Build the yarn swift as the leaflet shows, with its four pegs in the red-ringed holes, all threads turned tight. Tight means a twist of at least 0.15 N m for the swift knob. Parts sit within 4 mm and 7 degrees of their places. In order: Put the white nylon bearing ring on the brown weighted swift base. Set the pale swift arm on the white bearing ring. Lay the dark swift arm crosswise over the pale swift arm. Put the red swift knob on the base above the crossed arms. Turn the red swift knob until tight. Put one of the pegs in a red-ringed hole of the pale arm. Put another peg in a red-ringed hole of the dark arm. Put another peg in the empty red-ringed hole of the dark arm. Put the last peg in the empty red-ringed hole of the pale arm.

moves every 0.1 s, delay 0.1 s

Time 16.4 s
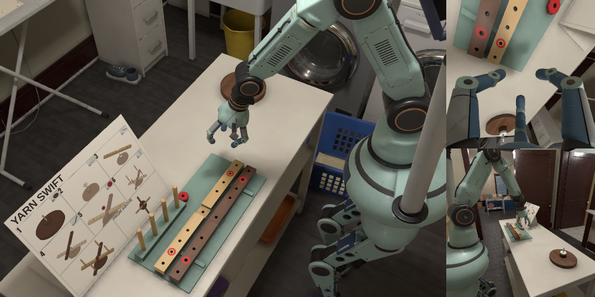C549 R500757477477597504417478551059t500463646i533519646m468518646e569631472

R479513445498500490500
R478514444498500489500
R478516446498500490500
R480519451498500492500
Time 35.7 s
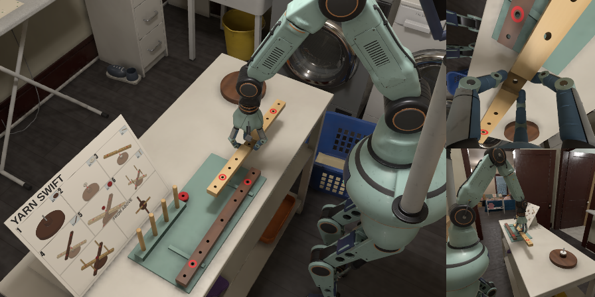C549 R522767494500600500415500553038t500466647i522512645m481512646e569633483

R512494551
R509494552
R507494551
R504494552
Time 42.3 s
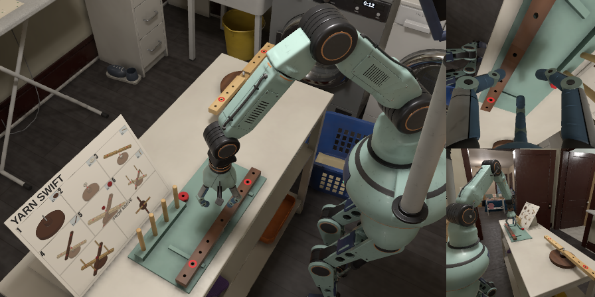C549 R498769432499600501414498551059t500462647i532519646m467519647e556645452

R501510487
R500506496
hold
hold
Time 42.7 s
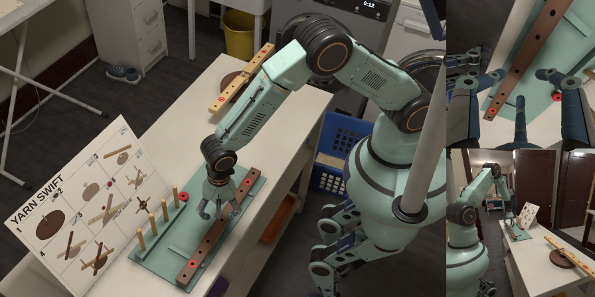C549 R498772428500600500414500551059t500462647i532519646m467519647e554647450

R500507501
R500514501
R500521500
R500524500
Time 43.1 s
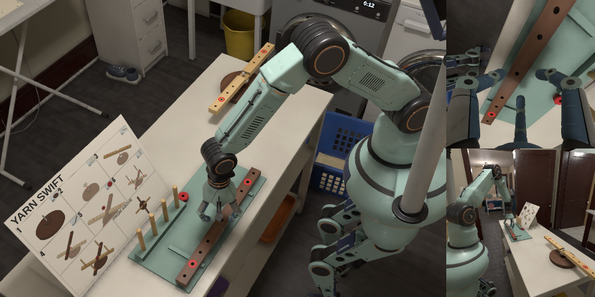C549 R498777428500600500414500551059t500462647i532519646m467519647e552650450

R501521500
R501514500
R500507500
hold
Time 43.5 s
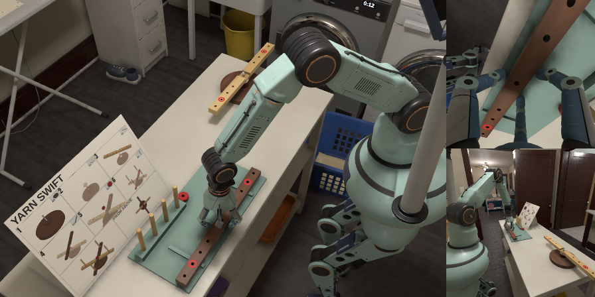C549 R499784428500600500414500551059t500462647i532519646m467519647e549654449

hold
Rt500505500i496497500m504498500
hold
Rt500505500m504498500
Rt500505500i496498500m504498500
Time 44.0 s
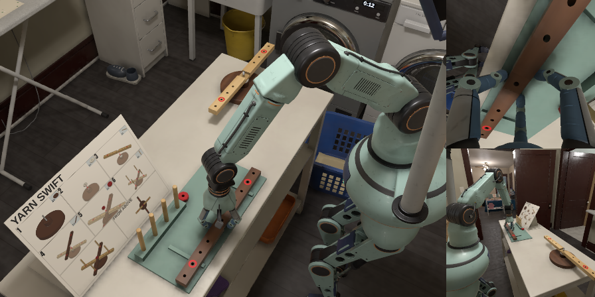C549 R499784428500600500414500551050t500467647i528516646m471517647e549654449

Rt500505500i496498500m504497500
Rt500501500i496498500m504497500
Ri501500500m504497500
Rm505497500
Rm505497500
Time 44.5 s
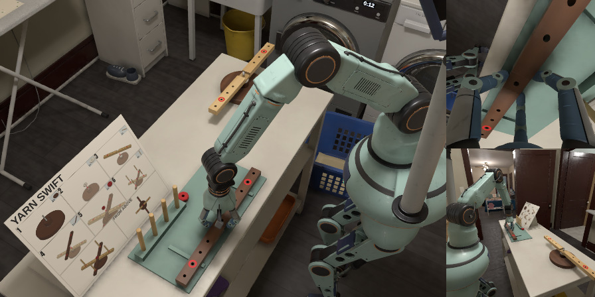C549 R499784428500600500414500551046t500468647i527516647m475515647e549654449

Rm505496500
Rm505496499
Rm506495499
Rt500504499i498499499m503497498
Rt500508498i493496498m506495497
R500498500t500510497i491495497m508493496
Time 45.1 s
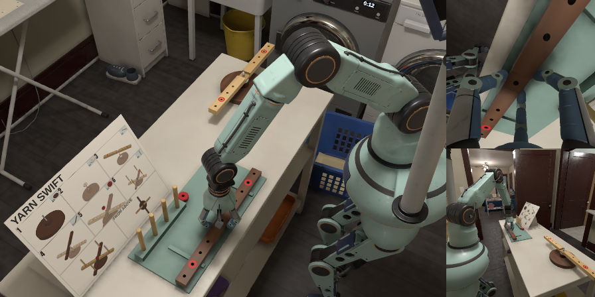C549 R499784428500600500414500551044t500467647i527516646m479514647e549654449

R500490501500499500500
R500480504500498500500i496496499m506492497
R502472517500496500500i499496499
R505469532500493500500m504492497
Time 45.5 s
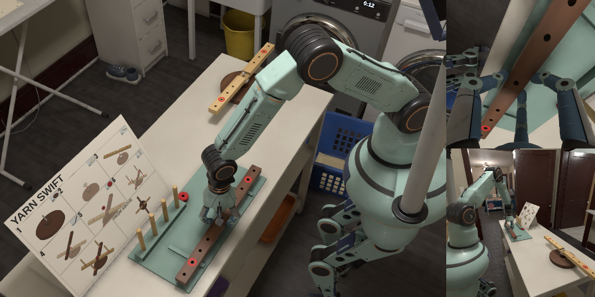C549 R499778430500600500413500549038t500468647i522515645m482514646e552649452

R506473542500490500500
R506479549500488499500
R507484553500486499500i500495500m503491498
R507487553500485500500
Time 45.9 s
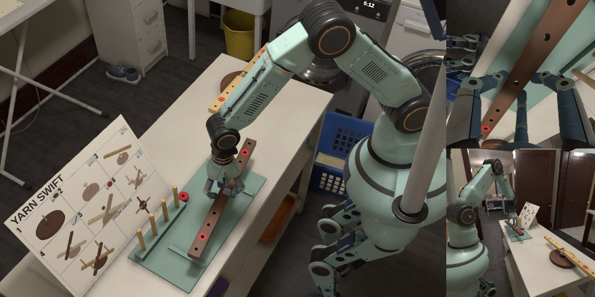C549 R502768449500600499406500534038t500468647i522514645m482513646e559640463

R507488554501484500500
R507490554501483500500
R507492552501483500500
R507492553501482500500i500496499m502491498
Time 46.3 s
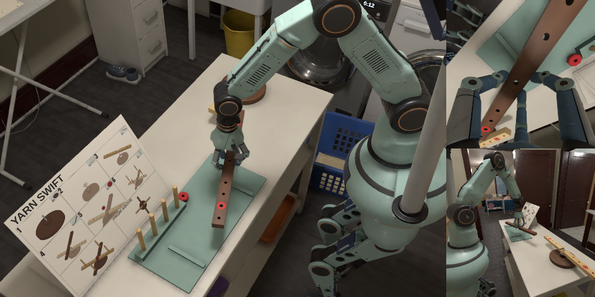C549 R505763473500600499400500510038t500468647i522514646m482513646e564636474

R507493552501482499500
R507494551501482499500
R507495551501481500500
R507495551501481500500
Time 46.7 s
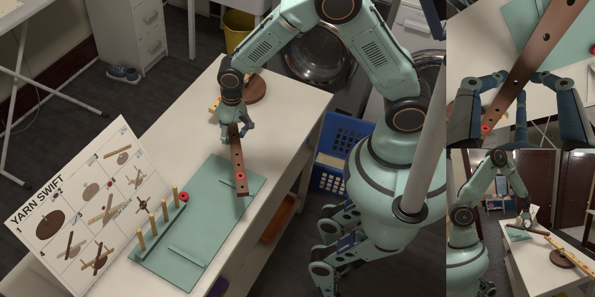C549 R509760496500600500402500482038t500468647i522514645m481513647e567635484

R507495551500482500500i501495499
R506495551500482500500
R507496553501481500500
R507496554501481500500
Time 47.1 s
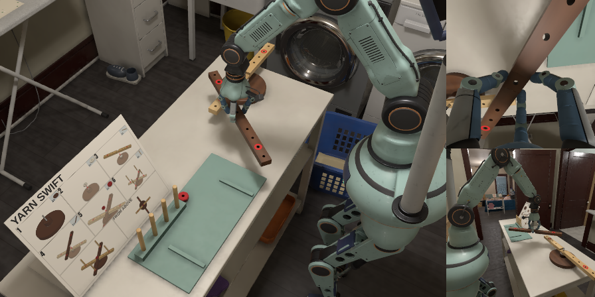C549 R512758518500600499410499456038t500467647i523513645m481513646e569636494

R507497553501482500500
R508497553501483500500
R507498554501484500500
R507499555501485500500
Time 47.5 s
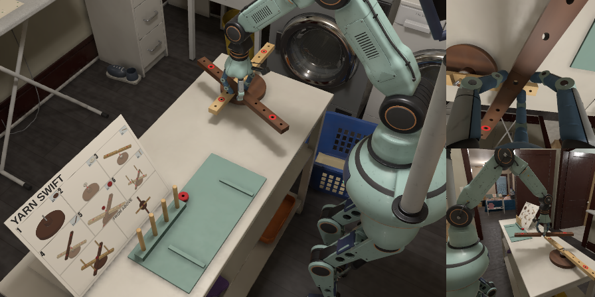C549 R516757542500600499426499433038t500467647i523513645m481512646e570640505

R508501554501486500500
R508502553501488500500
R507505549501490500500
R505509543501492500500
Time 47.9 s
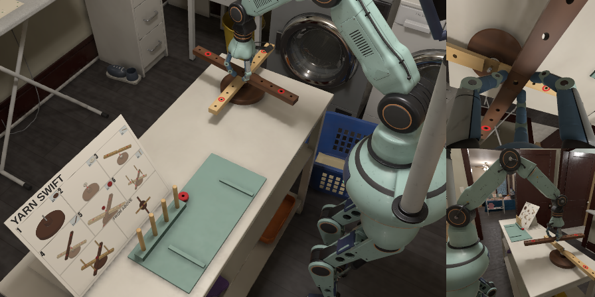C549 R519757563500600499439499421038t500467647i523513645m481512646e570646514

R503512527501495500500
R502513512501497500500
R501508503
hold
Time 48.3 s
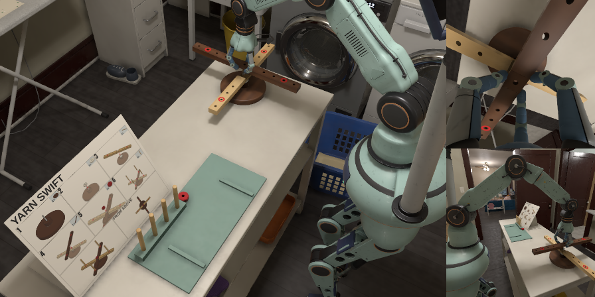C549 R521763576500600500446500416038t500467647i523513645m481512646e569654522

hold
hold
hold
R498506499500500499500
R498512500500499498500
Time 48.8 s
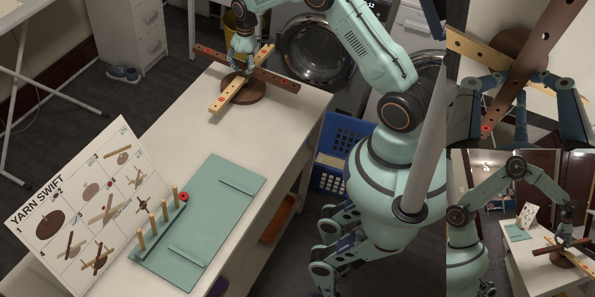C549 R521763576500600500446500416038t500467647i523513645m481512646e568654522

R498511500
R499506500
R500503500
R501504499
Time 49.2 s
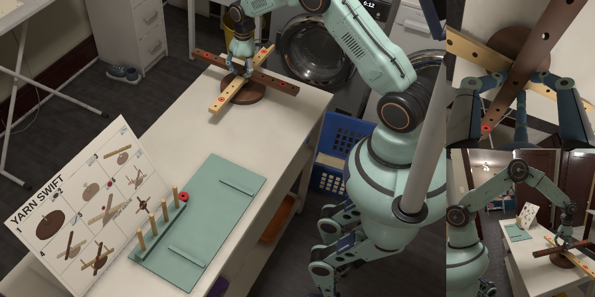C549 R520768576502600500447501415038t500467647i523513645m481512646e567657523

R501505499
R500504500
R500502500
hold
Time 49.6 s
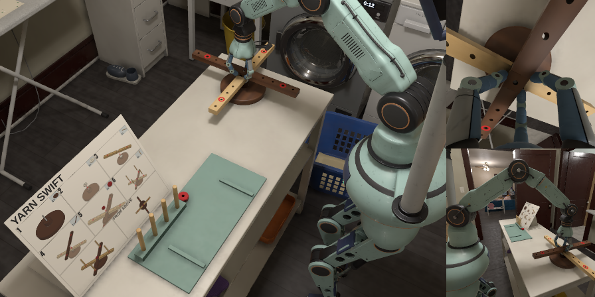C549 R520769576502600500447501415038t500467647i523513645m482512646e567658523

hold
R500500500t500508498i501497500m502495498
Rt500503499i500499500m500498499
Rt500499500i501501500m499500500
Rt500497500i503502500m497501500
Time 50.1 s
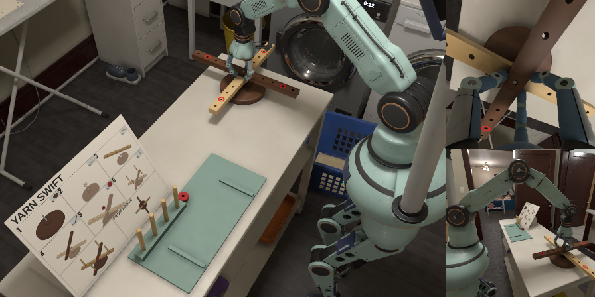C549 R520770576502600500447501415039t500466647i523513645m481513646e567658523

Rt500495500i505502500m495502500
Rt500493499i508504501m486507500
Rt500497499m488505500
Rt500501499m492503500
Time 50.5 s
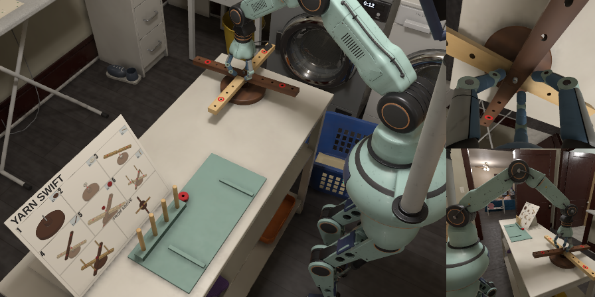C549 R520770576502600500447501415054t500460647i529516646m473517646e567658523

Rt500503500
hold
hold
Ri501501500
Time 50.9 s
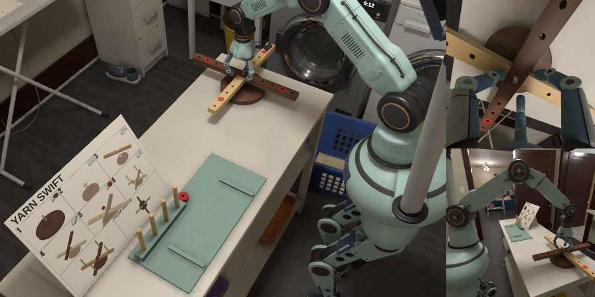C549 R520770576502600500447501415057t500463647i531518646m468518646e567658523

hold
hold
hold
Rt500504500i498499500m503498500
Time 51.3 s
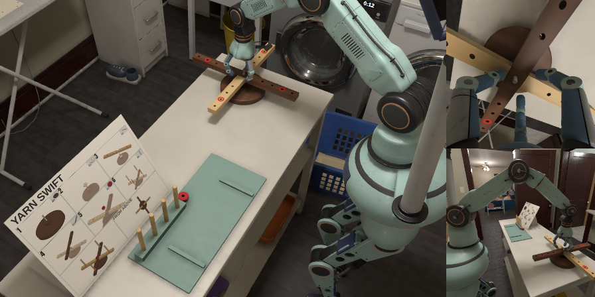C549 R520770576502600500447501415058t500463647i532518646m468518646e567658523

R500499500t500505500i496498500m504498500
Rt500505500m504498500
R500497500t500504500i496498500m503498500
R499490499t500502500i499499500
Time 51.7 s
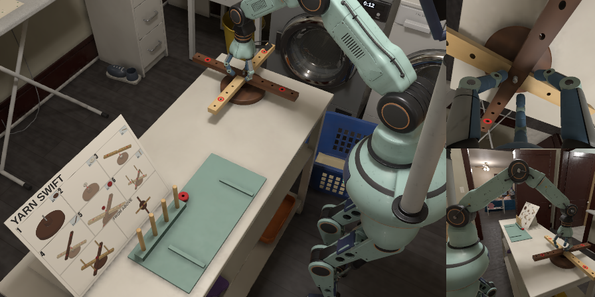C549 R520769576502600500447501415051t500467647i529517646m471517646e567657523

R498482495500499501500t500505499i494497499m506496499
R494477482502498504500t500502500i499499500m502499500
R489478469503498506500t500505499i494497499m506497499
R485483458504498508500t500498501i501501501m498501501
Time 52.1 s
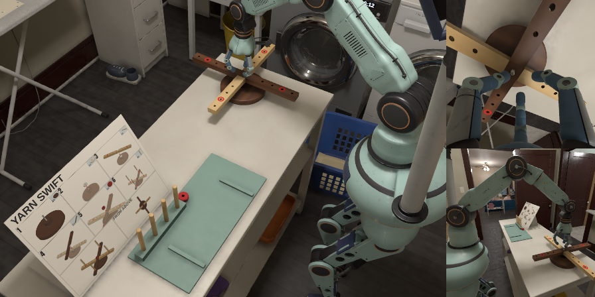C549 R518761571498600502449501414041t500472646i525515646m476514646e569648516

R483490452505497509500i501501501
R483495450506497510500
R483498450505496510500m498501500
R483500450505496509500
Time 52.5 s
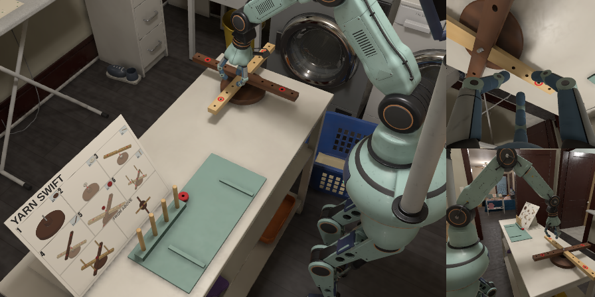C549 R510758550483598510452501412044t500470647i526515647m474515647e571638502

R482502451504496508500
R481503450502495506500
R482504450500495504500
R482505452499495502500
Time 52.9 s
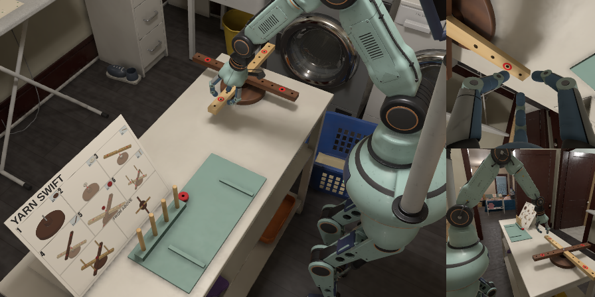C549 R502758529472595514458501409045t500470647i526515647m474515647e570635492

R482506451498495501500
R482506451497495501500
R482506452497494501500
R481506451497494499500
